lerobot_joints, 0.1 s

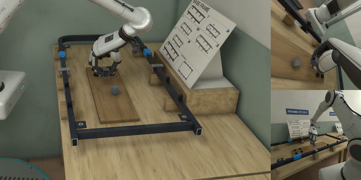R joints -8 34 84 -22 121 133, 534 150 97, 0 34 -94, -100 -5 -1, 21, tips 21 44 176, 34 86 178, 9 88 177, -14 59 80, -31 59 73. Torso joints 430. Base. Camera 671 -1317 764, 0 89 -45, 100 3 6
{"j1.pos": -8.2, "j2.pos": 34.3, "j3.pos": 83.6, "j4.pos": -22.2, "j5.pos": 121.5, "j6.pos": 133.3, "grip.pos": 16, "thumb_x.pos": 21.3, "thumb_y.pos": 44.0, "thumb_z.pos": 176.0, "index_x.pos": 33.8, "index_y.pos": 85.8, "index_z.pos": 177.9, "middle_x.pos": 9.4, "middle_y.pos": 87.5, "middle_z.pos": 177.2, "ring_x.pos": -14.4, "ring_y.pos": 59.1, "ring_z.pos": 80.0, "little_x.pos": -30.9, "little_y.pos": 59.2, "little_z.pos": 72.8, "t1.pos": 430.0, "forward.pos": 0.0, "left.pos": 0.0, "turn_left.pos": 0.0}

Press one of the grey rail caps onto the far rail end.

{"j1.pos": -8.3, "j2.pos": 32.1, "j3.pos": 80.6, "j4.pos": -28.8, "j5.pos": 129.3, "j6.pos": 125.6, "grip.pos": 5, "thumb_x.pos": 23.9, "thumb_y.pos": 64.2, "thumb_z.pos": 169.6, "index_x.pos": 31.7, "index_y.pos": 73.8, "index_z.pos": 173.9, "middle_x.pos": 8.7, "middle_y.pos": 77.8, "middle_z.pos": 173.4, "ring_x.pos": -14.8, "ring_y.pos": 60.6, "ring_z.pos": 79.1, "little_x.pos": -30.3, "little_y.pos": 59.1, "little_z.pos": 72.5, "t1.pos": 430.0, "forward.pos": 0.0, "left.pos": 0.0, "turn_left.pos": 0.0}
